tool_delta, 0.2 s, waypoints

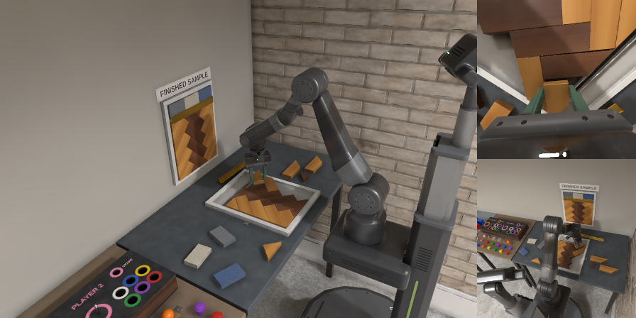R 47 883 1393, 0 100 0, -98 0 -20, 49. Base. Camera 946, -2 49 87, 100 5 0

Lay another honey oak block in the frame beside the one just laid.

R500500506500500500495 B500500500
